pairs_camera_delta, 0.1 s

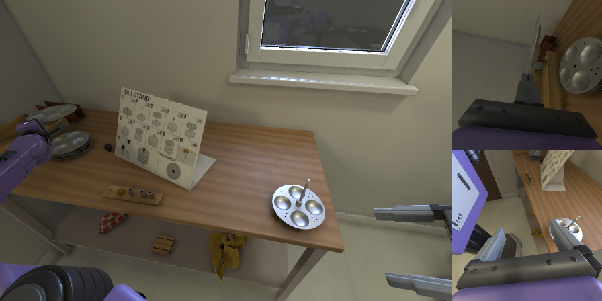R 267 153 311, -76 20 62, 32 -71 63, 94. L -693 -100 706, -56 -49 67, 5 79 61, 1. Base. Head 27 41. Camera 1412, 0 -75 -66

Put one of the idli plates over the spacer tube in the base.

R: position x=+0 y=+0 z=+0 | L: position x=+38 y=-42 z=-50 rotation rx=+0.4 ry=-0.1 rz=+0.3 grip=-1 | base forward=+0 left=+0 turn_left=+0.0
